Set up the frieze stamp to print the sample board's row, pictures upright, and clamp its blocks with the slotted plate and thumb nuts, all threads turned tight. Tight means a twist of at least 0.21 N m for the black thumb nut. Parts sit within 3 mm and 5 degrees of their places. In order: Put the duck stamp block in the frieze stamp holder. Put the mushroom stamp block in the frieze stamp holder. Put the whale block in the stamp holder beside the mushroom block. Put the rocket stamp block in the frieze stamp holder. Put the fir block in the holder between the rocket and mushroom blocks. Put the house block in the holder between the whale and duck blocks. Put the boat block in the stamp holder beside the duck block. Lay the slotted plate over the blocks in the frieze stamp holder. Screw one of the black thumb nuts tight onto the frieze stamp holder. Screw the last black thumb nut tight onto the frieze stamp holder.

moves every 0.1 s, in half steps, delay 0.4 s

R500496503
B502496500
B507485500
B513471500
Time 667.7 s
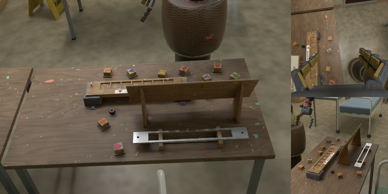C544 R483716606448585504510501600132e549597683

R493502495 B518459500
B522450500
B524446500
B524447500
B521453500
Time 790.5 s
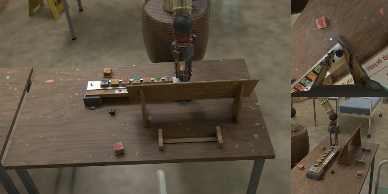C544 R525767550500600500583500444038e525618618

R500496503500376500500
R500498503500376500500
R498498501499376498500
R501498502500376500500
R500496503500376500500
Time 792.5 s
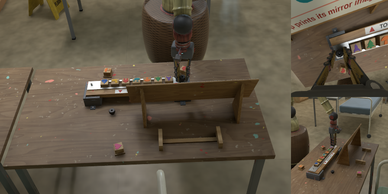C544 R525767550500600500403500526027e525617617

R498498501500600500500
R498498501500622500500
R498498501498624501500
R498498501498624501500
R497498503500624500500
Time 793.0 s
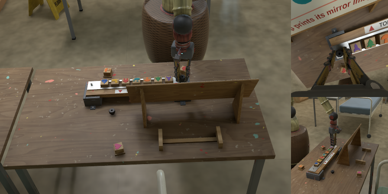C544 R525767550500600500407500538026e525617617

R498498504500624500500
R498498504501624502500
R498498504501624502500
R498498504500624500500
R498498504500624500500
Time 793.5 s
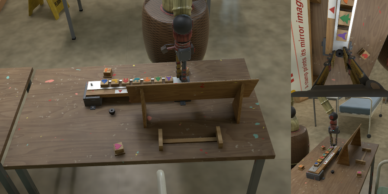C544 R525767550500600500493500600026e525617617

R498498504501626502500
R500498503501626502500
R500498503500624500500
R501498504500624500500
R501498504500624500500
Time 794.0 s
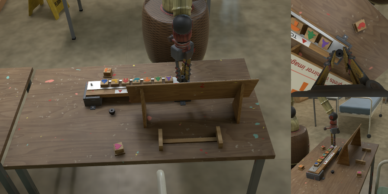C544 R525767550500600500592500539026e525617617

R501498504500624500500
R501498504500624500500
R500498503500624500500
R500498503500624500500
R500498503500626500500
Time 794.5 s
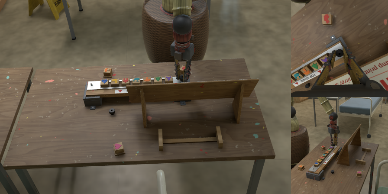C544 R525767550500600500582500443026e525617617

R501498502500626500500
R501498502500624500500
R501498502500624500500
R501498502500624500500
R501498502500616500500
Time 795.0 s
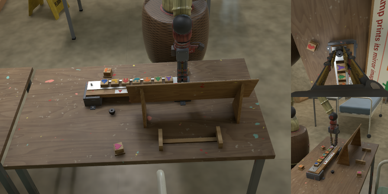C544 R525768550500600500484500401026e525617617

R501498502500576500500
hold
hold
hold
R498498501500500500512
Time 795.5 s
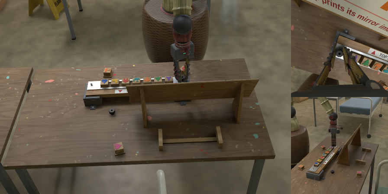C544 R525768550500600500405500470026e525617616

hold
hold
hold
hold
R500496503
hold
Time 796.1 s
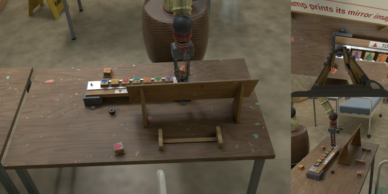C544 R525768550500600500402500483026e525617616

hold
R501496502500474500500
R501498502500426500500
R500498503500390500500
R500496503500376500500
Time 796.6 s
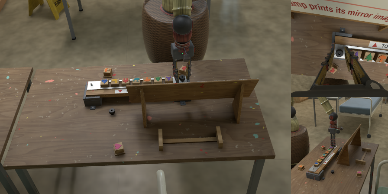C544 R525768550500600500402500483038e525617616

R498496501500376500500
R498496501500376500500
R500498503502376499500
R501496502502376499500
R501496502499376498500
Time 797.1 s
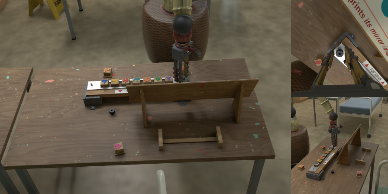C544 R525768550500600500443500418038e525617616

R498496501499374498500
R498498504500376500500
R500498503500376500500
R501498502500376500500
R500496500500376500500
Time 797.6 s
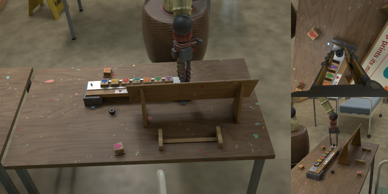C544 R525768550500600500550500413038e525617616

R498496501500376500500
R500496503500376500500
R500498503500376500500
R501498502500376500500
R500498503500376500500
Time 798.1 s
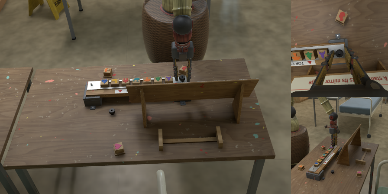C544 R525768550500600500600500507038e525617616

R500496503499374498500
R500496503499374498500
R500496503500376500500
R500498503500376500500
R501498502500376500500
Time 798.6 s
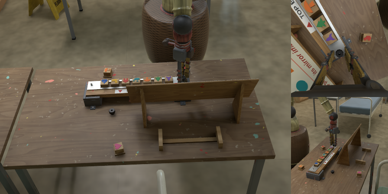C544 R525768550500600500537500593038e525617616

R501498502500376500500
R500496503500376500500
R500496503500402500475
R500498503500450500500
R500498503
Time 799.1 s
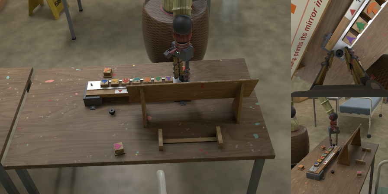C544 R525768550500600500432500573038e525616616

hold
hold
hold
hold
hold
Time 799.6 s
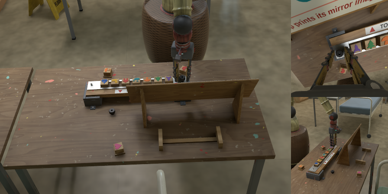C544 R525768550500600500403500525034e525616616

hold
hold
hold
hold
R500496503500550500500
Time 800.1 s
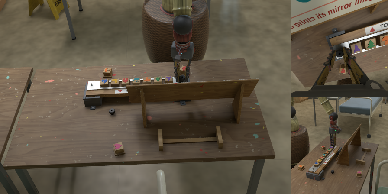C544 R525768550500600500403500526026e525616616

R500496503500600500500
R500496503500622500500
R500496503500624500500
R500496503500624500500
R500496503500624500500
R500496503500624500500
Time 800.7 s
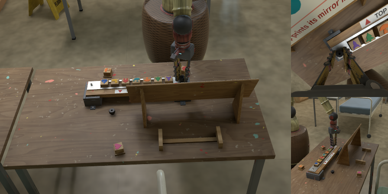C544 R525768550500600500418500557026e525616616

R500496503501624502500
R500496503501626502500
R500498503501626502500
R500498503500624500500
R501498504500624500500
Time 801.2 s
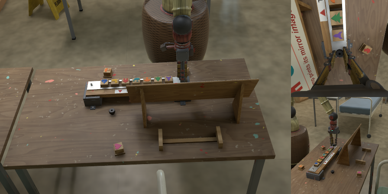C544 R525768550500600500515500599026e525616616

R501498504501624502500
R501498504501624502500
R501498504500624500500
R501498504500626500500
R501498504500626500500
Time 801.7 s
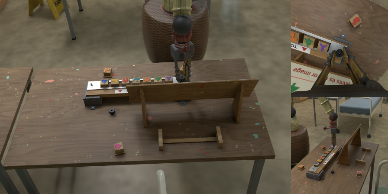C544 R525768550500600500596500529026e525616615

R501498504500624500500
R503498503500624500500
R503498503500624500500
R503498503500624500500
R501498502500624500500
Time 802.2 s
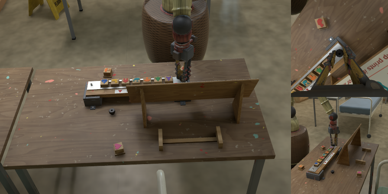C544 R525768550500600500567500426026e525616615

R501498502500626500500
R501498502500626500500
R501498502500624500500
R501498502500616500500
R501498502500574500500
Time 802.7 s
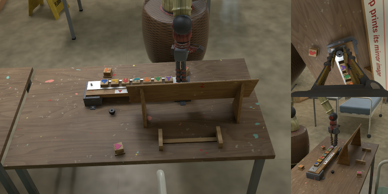C544 R525768550500600500462500407026e525616615

R501496502500530500500
hold
hold
R500496503500498500512
hold
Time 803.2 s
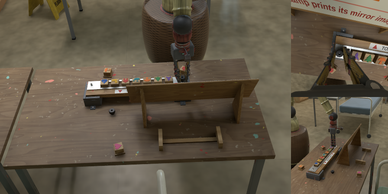C544 R525768550500600500402500480026e525616615

Re501516504
Re501516504
hold
R500498500
R500498500500494500500
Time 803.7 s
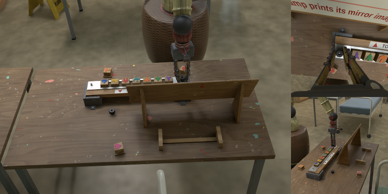C544 R525768550500600500402500482030e525616615

R501498502500454500500
R500496503500410500500
R500496503500388500500
R500496503500384500500
R500498503500384500500
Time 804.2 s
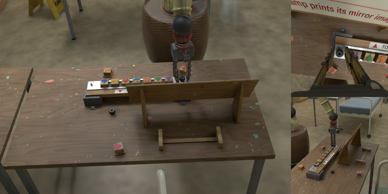C544 R525768550500600500403500478038e525617616

R500498503500384500500
R500498503502384499500
R500496503502384499500
R498496501499384498500
R498496501499384498500
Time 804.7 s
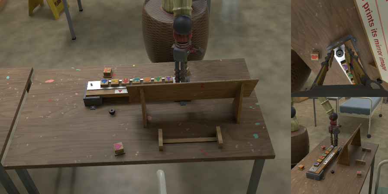C544 R525768550499600500467500406038e525617616

R500498503500384500500
R501498502500384500500
R501498502500384500500
R500496500500384500500
R498496501500384500500
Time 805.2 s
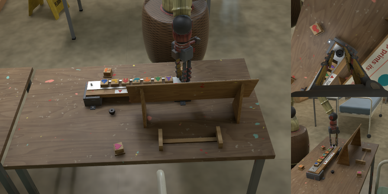C544 R525768550500600500565500424038e525617616

R500496503500392500475
R500496503500430500500
R501496502500472500500
hold
hold
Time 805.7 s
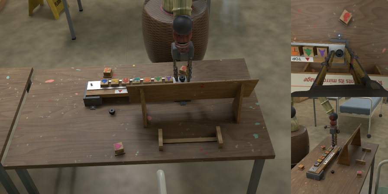C544 R525768550500600500598500519038e525617616

hold
R500498503
hold
hold
hold
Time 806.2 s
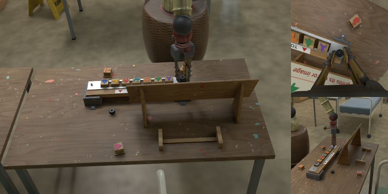C544 R525768550500600500592500539027e525617616

hold
hold
R500498503500544500500
R500498503500588500500
R500498503500606500500
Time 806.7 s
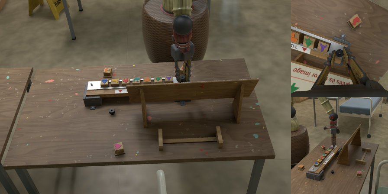C544 R525768550500600500592500539026e525617616

R500498503500606500500
R500498503500608500500
R500498503500608500500
R500498503500608500500
R500498503500608500500
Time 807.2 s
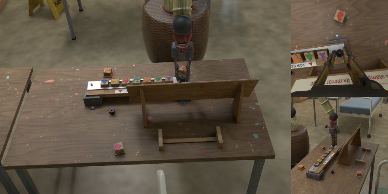C544 R525768550500600500598500481026e525617616

R500498503501608502500
R498496501501604502500
R498496501501588502500
R498496501501572502500
R498496501500562500500
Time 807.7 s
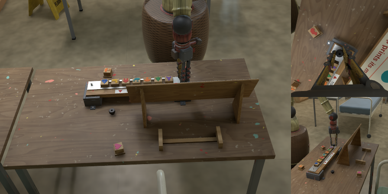C544 R525768550500600500539500408026e525617616

R498496501500560500500
R498496501500560500500
R498496504501560502500
R501496504500560500500
R498496504500562500500
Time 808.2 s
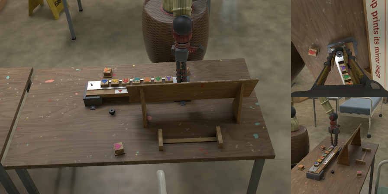C544 R525768550500600500472500404027e525617616

R498496504500562500500
R500496503501558502500
R501496502501536502500
R500496503500516500500
hold
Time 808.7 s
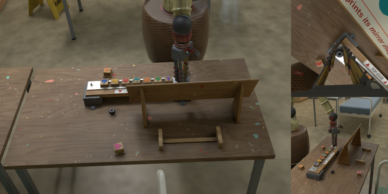C544 R525768550500600500427500431027e525617616

hold
R500496506500502500515
hold
Re501514502
hold
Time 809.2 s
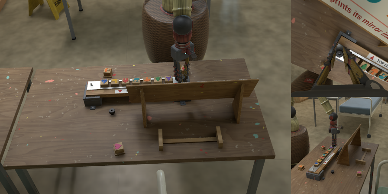C544 R525768550500600499415500448026e525616616

hold
hold
hold
hold
R500496500500500500500
hold
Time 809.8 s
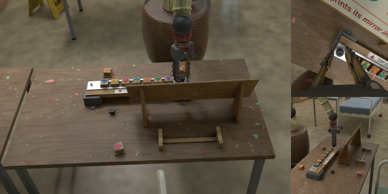C544 R525768550500600500414500448041e525617617

hold
hold
R500474503
R496450501500498500500
R478422490500488500500
R456412477500474500503
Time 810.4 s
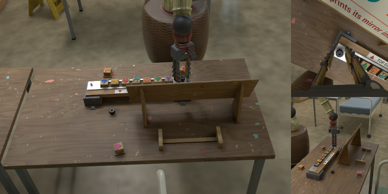C544 R525768550500600500414500448042e525617616

R431416459500462500500
R409430449502456499500
R399438444503450500500
R399438444501444502500
R401438446498440501500
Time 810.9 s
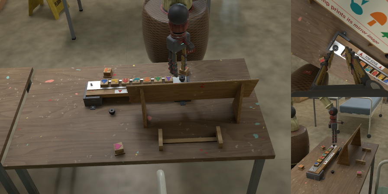C544 R519752546500600499421500438042e523611623

R402436447498436501503
R402436447498434501500
R403436446498430501500
R403436446498428501500
R403436446498428501500
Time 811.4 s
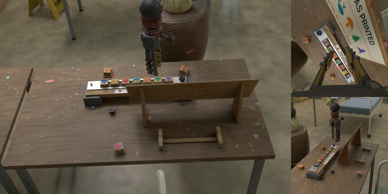C544 R493736532501600500460500408045e514611619

R403436446500426503500
R405440448500426503503
R409454449498422501500
R416478454498418501500
R434524467498416501500
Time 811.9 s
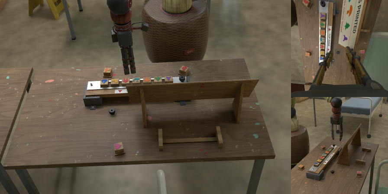C544 R467720517501600500522500403048e503615611

R458568478498418501500
R481604490498424501500
R497620497498434501500
R505628503498442501500
R507628505498448501500
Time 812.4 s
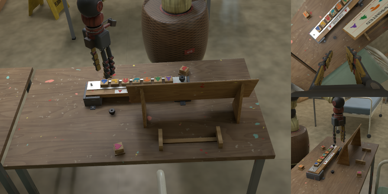C544 R445717505501600501582500442050e490626599

R504624505498454501500
R503618503497460500500
R503602503497472500500
R504584505498482501500
R504560505
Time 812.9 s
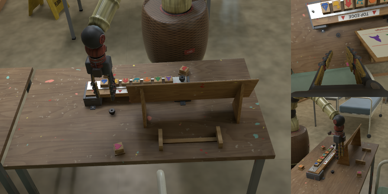C544 R443749504500600501600500494050e486638592

R504542505
R501518502
R501504502
hold
hold
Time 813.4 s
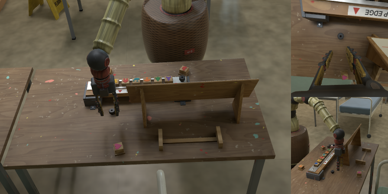C544 R443772504500600501599500513051e483649587

hold
hold
R503494503
hold
hold
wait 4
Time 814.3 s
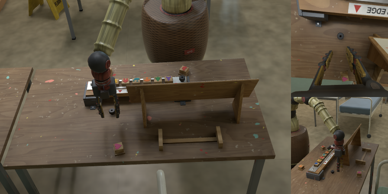C544 R443774504500600500599500512050e483651586

R501502523
R500510543
R500516561
R501518565
R500524555
R500530537502500499485
R502532517
R501526504500500500500
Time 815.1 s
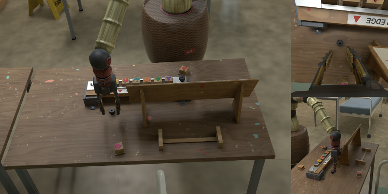C544 R443777513500600500599500513051e483648590

R501512502
hold
hold
R501494504500500500479
hold
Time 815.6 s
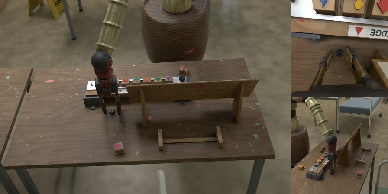C544 R443785519500600500599500512044e482648591

hold
hold
hold
hold
hold
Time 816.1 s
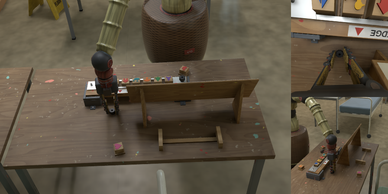C544 R443785519500600500599500512028e482648591

hold
R501474502
R501450504500496500500
R495426510500474500500
R489420518500448500500
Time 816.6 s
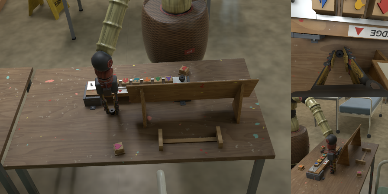C544 R443785519500600500599500512027e482648591

R482428526500428500500
R475446532500418500500
R471462540500414500500
R468468543500414500500
R467474547500414500500
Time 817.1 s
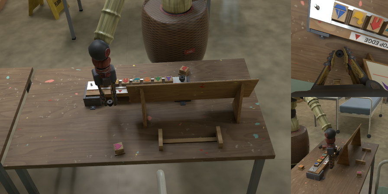C544 R442770521500600500593500537027e483641596

R467476547500412500500
R465476548500412500500
R464476550501414502500
R461476552501414502500
R459476554500414500500
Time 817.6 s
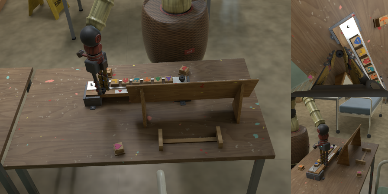C544 R434762532500600500540500591027e481633604

R460482555500414500500
R463494553500422500500
R476512536501450502500
R492526518501478502500
R501520504
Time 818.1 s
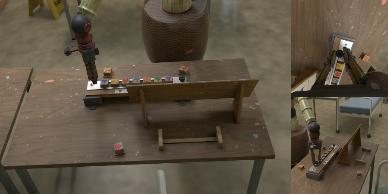C544 R423757545500600500464500593027e478628612

hold
Re497514500
hold
hold
hold
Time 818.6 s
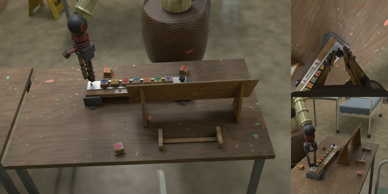C544 R419761550500600500437500578027e475629614

hold
hold
hold
hold
hold
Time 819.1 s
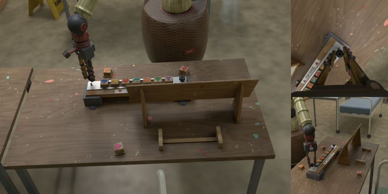C544 R419761551500600500437500578027e475629615

hold
R496502498
R492506494
R495508497
R498506501
R501504504
R501504504
R501504502
